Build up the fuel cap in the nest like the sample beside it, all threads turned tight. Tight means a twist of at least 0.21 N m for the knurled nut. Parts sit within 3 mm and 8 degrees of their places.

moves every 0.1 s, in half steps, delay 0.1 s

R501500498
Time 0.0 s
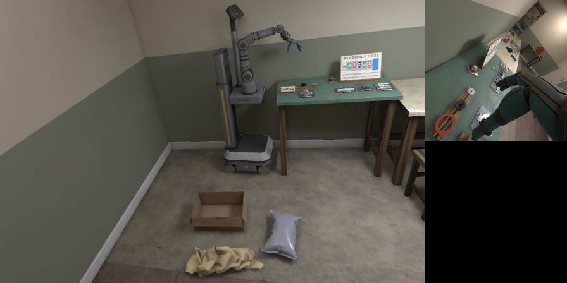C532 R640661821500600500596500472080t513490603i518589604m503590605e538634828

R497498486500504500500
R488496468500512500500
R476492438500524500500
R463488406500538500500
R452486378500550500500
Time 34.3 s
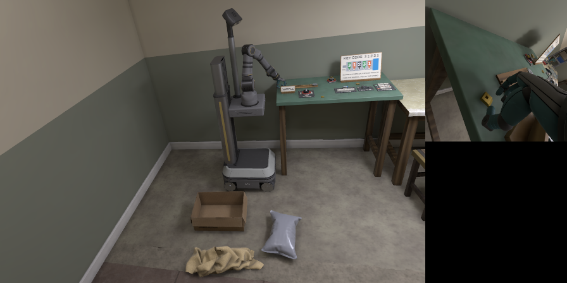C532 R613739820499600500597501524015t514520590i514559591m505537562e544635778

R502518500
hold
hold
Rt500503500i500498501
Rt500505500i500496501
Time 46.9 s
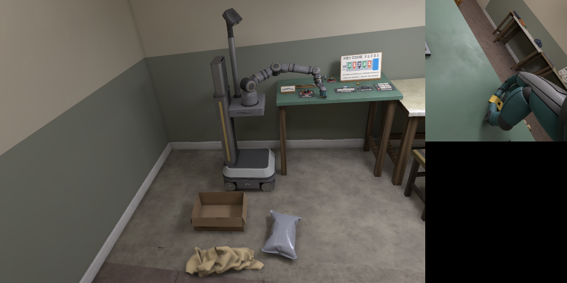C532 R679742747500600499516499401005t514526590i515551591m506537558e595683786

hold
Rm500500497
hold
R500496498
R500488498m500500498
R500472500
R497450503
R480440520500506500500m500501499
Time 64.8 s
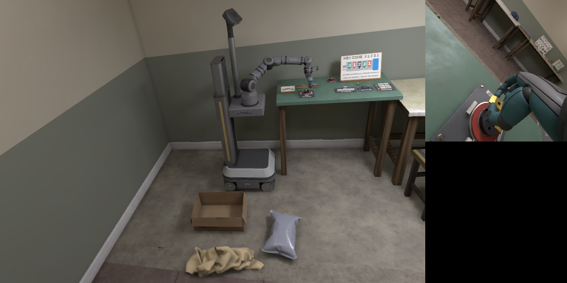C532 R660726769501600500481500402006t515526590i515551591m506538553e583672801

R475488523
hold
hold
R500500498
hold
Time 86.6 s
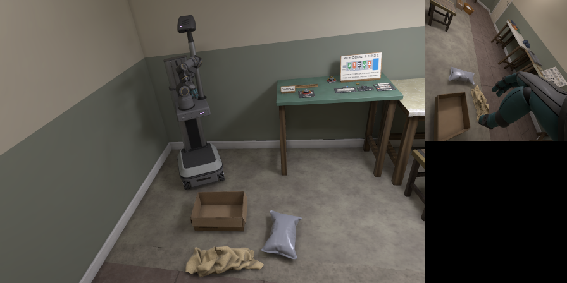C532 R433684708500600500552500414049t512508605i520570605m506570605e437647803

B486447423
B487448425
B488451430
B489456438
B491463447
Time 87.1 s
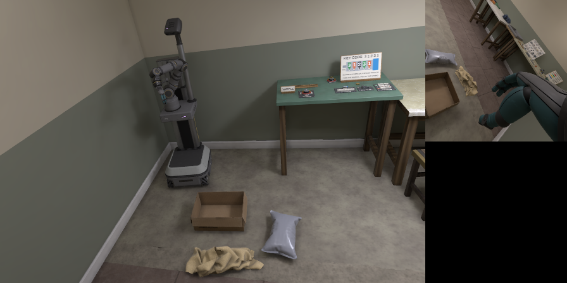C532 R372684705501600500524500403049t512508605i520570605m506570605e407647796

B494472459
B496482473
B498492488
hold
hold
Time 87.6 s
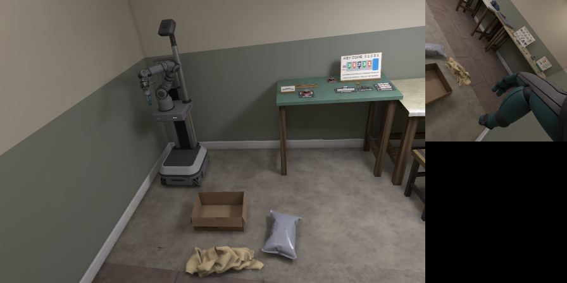C532 R350684709501600500514499401049t512508605i520570605m506570605e392647795

hold
hold
hold
B506499500
B518497500
B533494500
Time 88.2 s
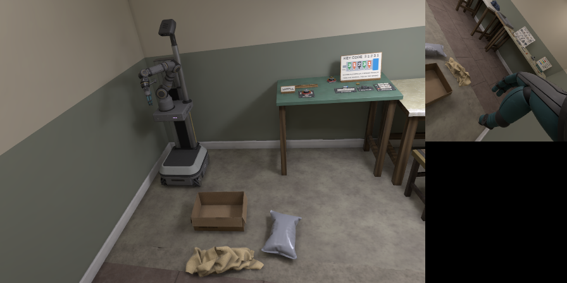C532 R350684709500600499514499401049t512508605i520570605m506570605e392647794

B545492499
B554490499
B559490500
B562489500
B560489499
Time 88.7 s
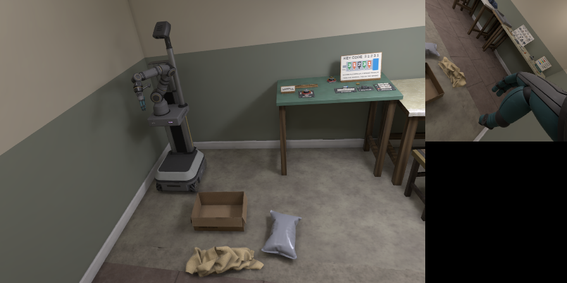C532 R342684689500600500514500401049t512508605i520570605m506570605e383647772

B555490499
B546492500
B535494500
B521497500
B509499500
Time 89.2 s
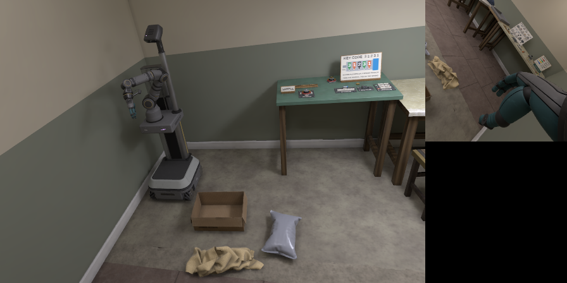C532 R331684662500600500514500401049t512508605i520570605m506570605e372647747

B504500500
B508500500
B515500500
B522500500
B527500500
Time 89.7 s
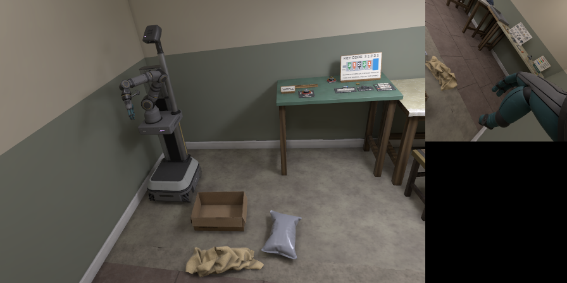C532 R330684657500600499514499401049t512508605i520570605m506570605e371647742

B532500500
B538500500
B543500500
B548500500
B552500500
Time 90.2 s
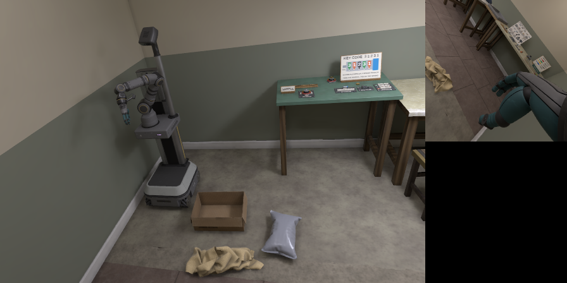C532 R326684641500600500514499401049t512508605i520570605m506570605e367647724

B556500500
B560500499
B564500499
B567500500
B570500500
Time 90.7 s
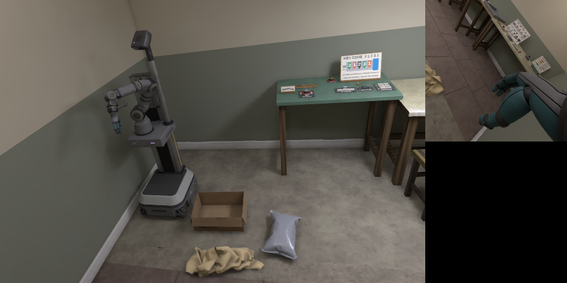C532 R319684609500600500513500401049t512508605i520570605m506570605e361647695

B572500500
B574500500
B575500500
B576500500
B576500500
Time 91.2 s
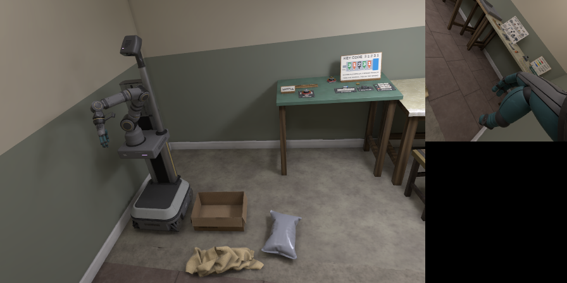C532 R311684572500600500514500401049t512508605i520570605m506570605e353647657

B576500499
B576500499
B575500500
B574500500
B572500500
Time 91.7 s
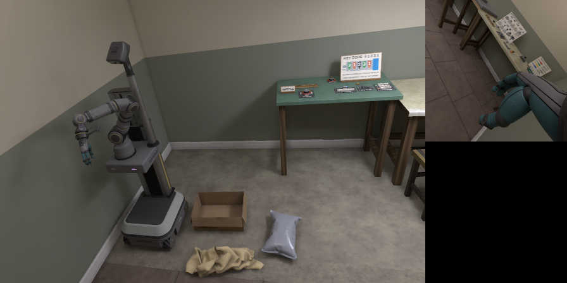C532 R303684536500600500513500401049t512508605i520570605m506570605e344647618

B569500500
B566500500
B563500500
B560500500
B556500500
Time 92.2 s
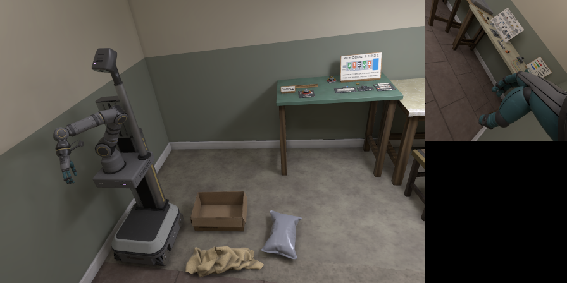C532 R295684500500600500513500401049t512508605i520570605m506570605e337647583

B552500499
B547500499
B542500500
B537500500
B532500500
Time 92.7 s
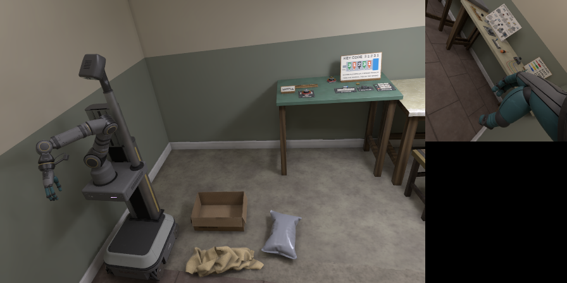C532 R289684471500600500513500401049t512508605i520570605m506570605e331647557

B526500500
B521500500
B515500500
B509500500
B504500501
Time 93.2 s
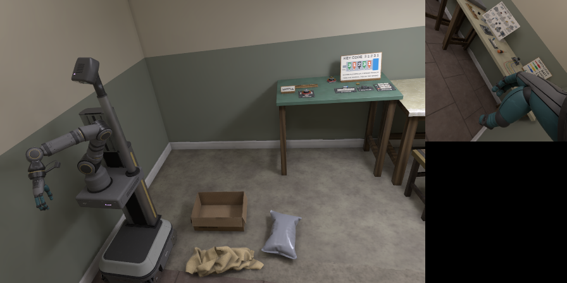C532 R286684458500600500513500401049t512508605i520570605m506570605e328647544

B508500505
B518501512
B531503520
B542505528
B551506534
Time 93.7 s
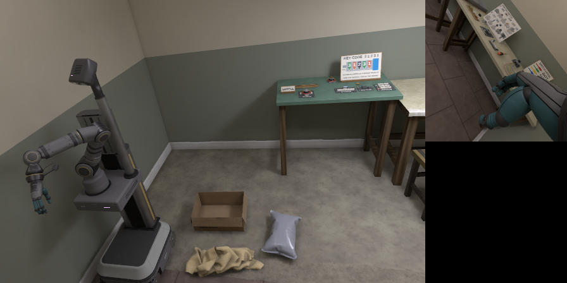C532 R288684451500600499516499401049t512508605i520570605m506570605e328647538

B558507539
B563508542
B567508544
B567508544
B565508543
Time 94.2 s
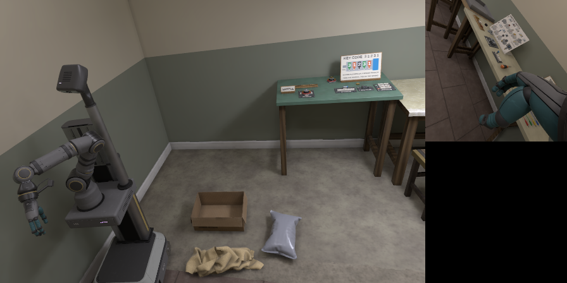C532 R303684421500600500530500405049t512508605i520570605m506570605e330647512

B561508541
B556507537
B548506531
B537504525
B526502518
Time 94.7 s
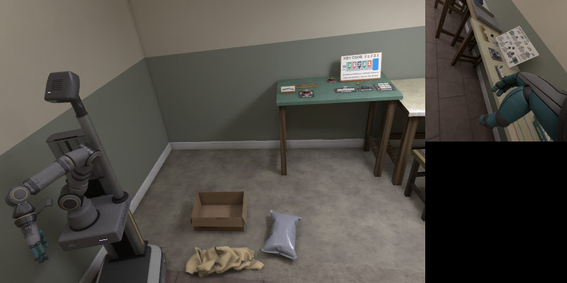C532 R320684394500600500543500410049t512508605i520570605m506570605e335647487

B514501510
B506501505
B504501507
B509501515
B516502525
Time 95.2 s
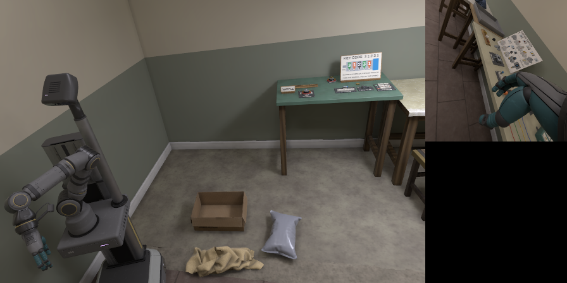C532 R328684386500600500547500412049t512508605i520570605m506570605e337647481

B522503533
B527504541
B531504549
B536505556
B540506562
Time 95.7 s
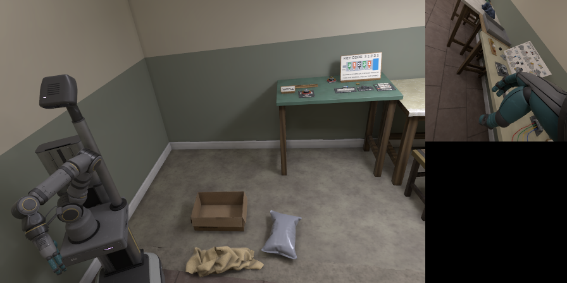C532 R344684380500600500558500419049t512508605i520570605m506570605e341647475

B543507568
B546508573
B549509577
B552509581
B553509583
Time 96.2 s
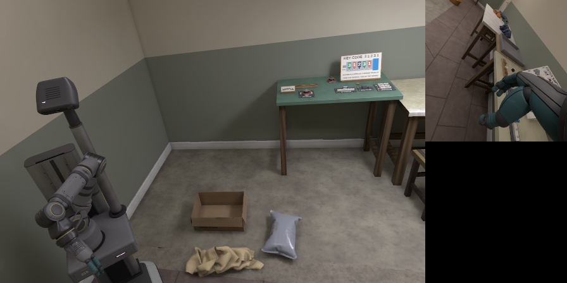C532 R378684374501600500577500436049t512508605i520570605m506570605e351647465

B554510585
B554510585
B554510585
B553510584
B552510583
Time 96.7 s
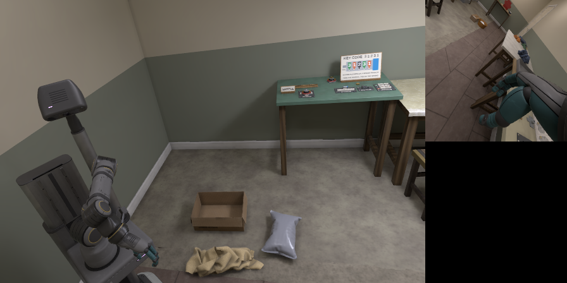C532 R416684377500600500591500460049t512508605i520570605m506570605e367647457

B550509580
B548508576
B545507571
B542507565
B538506559
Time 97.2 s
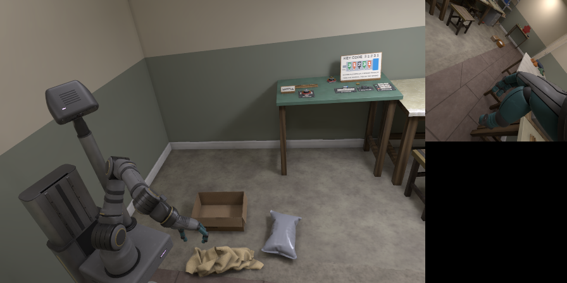C532 R456684393500600500600500490049t512508605i520570605m506570605e383647454

B534505553
B529504546
B524504538
B519503530
B514502522
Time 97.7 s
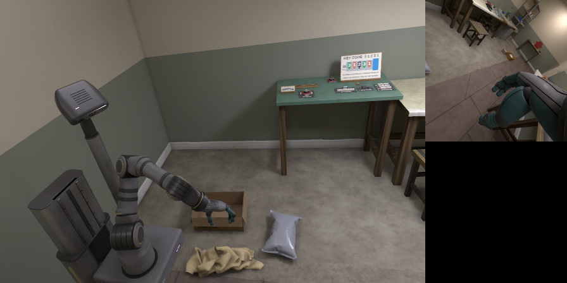C532 R477684409500600500600500509049t512508605i520570605m506570605e393647455

B509501513
hold
B505500500
B512499499
B522500500
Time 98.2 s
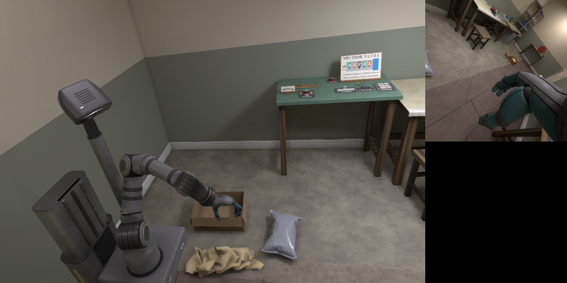C532 R481684413500600500599500513049t512508605i520570605m506570605e396647455

B531500500
B538500500
B545500500
B552500501
B558500501
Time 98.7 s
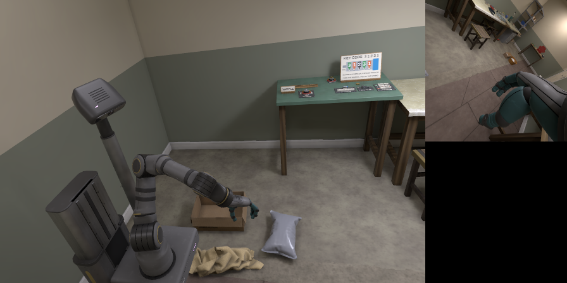C532 R496684410500600500599500513049t512508605i520570605m506570605e413647451

B562500500
B566500500
B570500500
B572500500
B573500500
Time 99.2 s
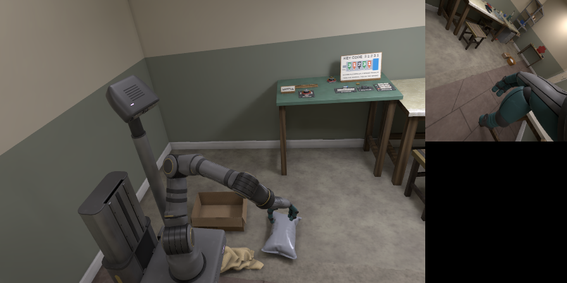C532 R530684402500600500599499513049t512508605i520570605m506570605e445647444

B573500501
B573500501
B571500500
B568500500
B564500500
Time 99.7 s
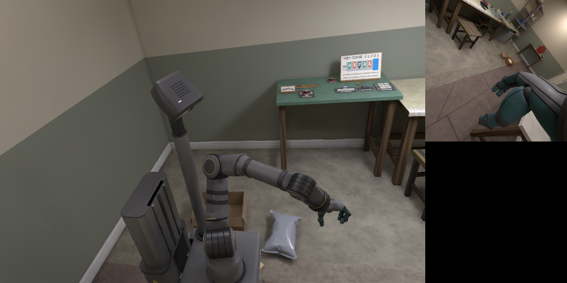C532 R568684394500600500599500513049t512508605i520570605m506570605e482647436

B559500500
B554500500
B548500501
B541500501
B533500500
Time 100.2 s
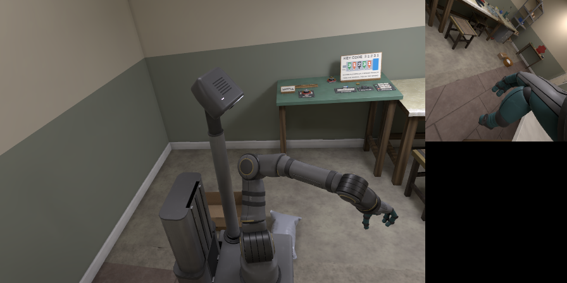C532 R598684388500600500599500514049t512508605i520570605m506570605e512647430

B525500500
B517500500
hold
B504500501
B505500506
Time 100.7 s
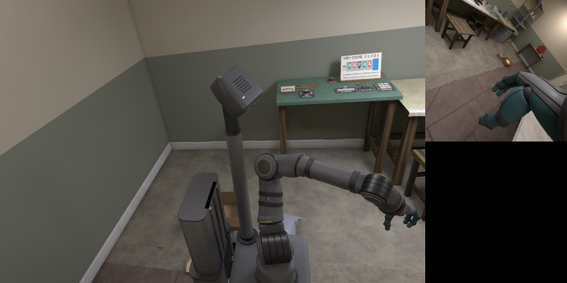C532 R610684385500600500599500514049t512508605i520570605m506570605e524647427

B511501512
B517501518
B524501523
B529502529
B534503535
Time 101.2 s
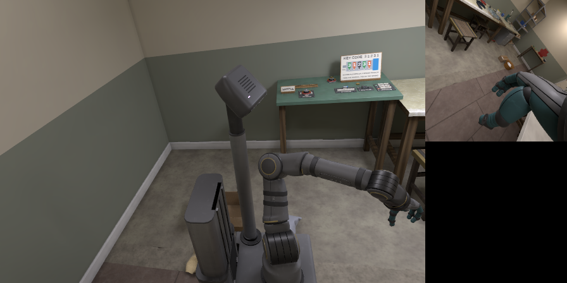C532 R616684390500600500598499518049t512508605i520570605m506570605e529647427

B538503540
B543503544
B548504549
B552504554
B556505558
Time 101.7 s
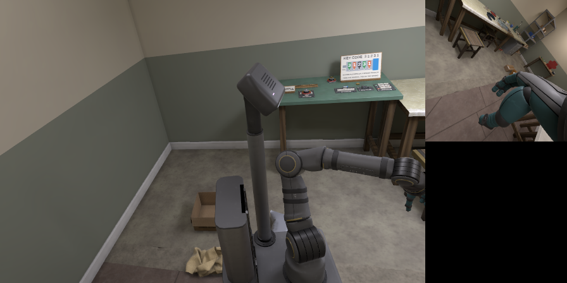C532 R633684402500600500595499531049t512508605i520570605m506570605e544647429

B560505562
B563506565
B566507568
B569507571
B571507574
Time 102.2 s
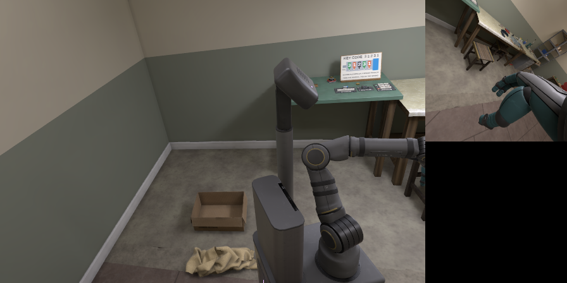C532 R659684429500600501586500551049t512508605i520570605m506570605e566647435

B573508576
B575508577
B576508578
B576508579
B576508579
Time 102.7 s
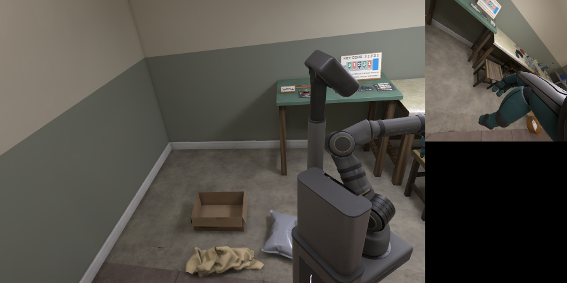C532 R681684469500600500568500573049t512508605i520570605m506570605e590647449

B576508579
B576508578
B575508577
B573508576
B572508574
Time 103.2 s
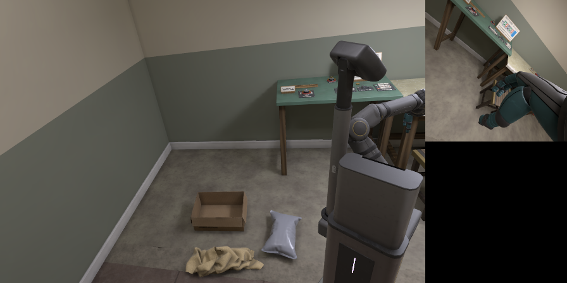C532 R692684520500600500542500591049t512508605i520570605m506570605e610647471

B570507572
B567507569
B563506566
B560506562
B557505558
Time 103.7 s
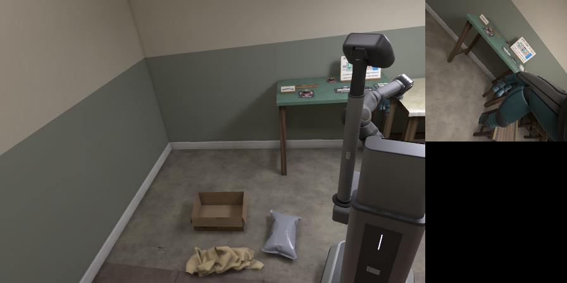C532 R689684559500600500520500598049t512508605i520570605m506570605e622647494

B553504554
B548504550
B544504546
B540503541
B535502536
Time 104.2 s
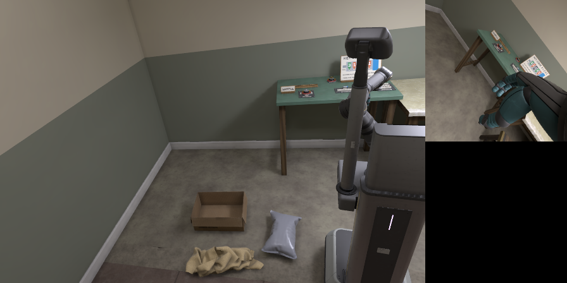C532 R678684593500600500498500600049t512508605i520570605m506570605e627647513

B529502530
B523502524
B518501519
B513500513
B507500507
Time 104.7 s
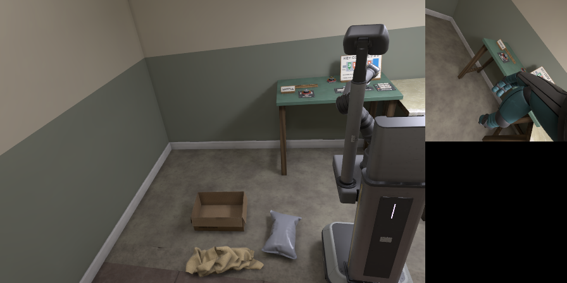C532 R670684609500600500488500599049t512508605i520570605m506570605e628647524

hold
hold
hold
hold
hold
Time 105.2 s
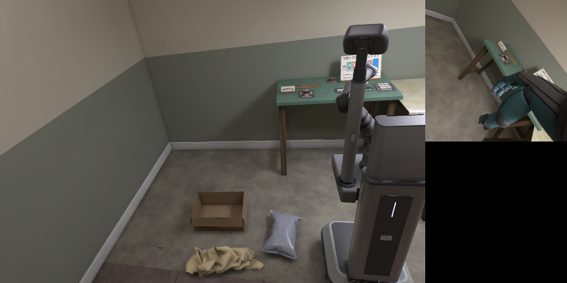C532 R669684611500600500486500599049t512508605i520570605m506570605e628647525

B503500500
B509500500
B516500500
B523500500
B530500500
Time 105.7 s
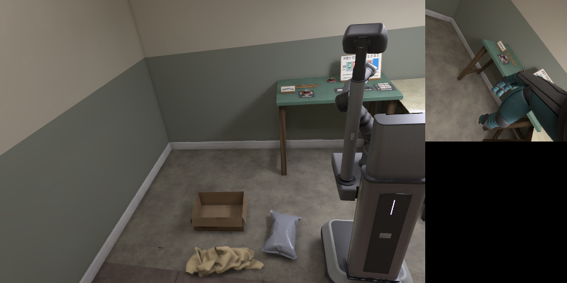C532 R670684615500600500486500599049t512508605i520570605m506570605e628647528

B537500500
B543501500
B548501499
B553500499
B558500500
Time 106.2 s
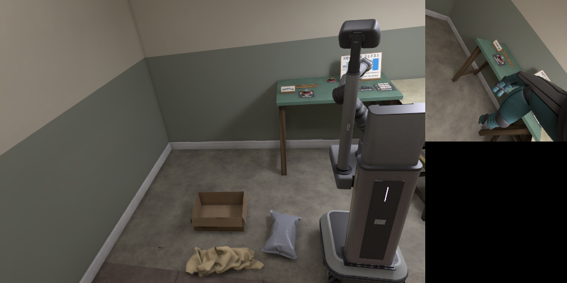C532 R674684633500600500486500599049t512508605i520570605m506570605e632647548

B563500500
B566501499
B569501499
B572501500
B574500500
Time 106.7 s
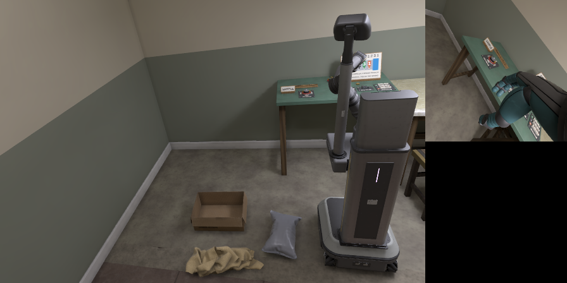C532 R682684670500600500487500599049t512508605i520570605m506570605e639647580

B575500499
B575500499
B575501500
B574501500
B572500499
